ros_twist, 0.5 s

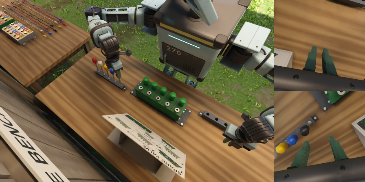R 384 -255 224, -1 1 -100, 42 91 1, 46. L 374 408 171, 0 -1 -100, 1 100 -1, 14. Base. Camera 741 174 904, -41 -33 -85, -59 81 -3

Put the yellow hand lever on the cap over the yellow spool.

right_twist: {linear: {x: 0.063, y: -0.233, z: -0.034}, angular: {x: -0.01, y: 0.00, z: -0.55}}
right_gripper: {position: 0.046}
left_twist: {linear: {x: 0.000, y: 0.000, z: 0.000}, angular: {x: 0.00, y: 0.00, z: 0.00}}
left_gripper: {position: 0.014}
cmd_vel: {linear: {x: 0.000, y: 0.000}, angular: {z: 0.000}}
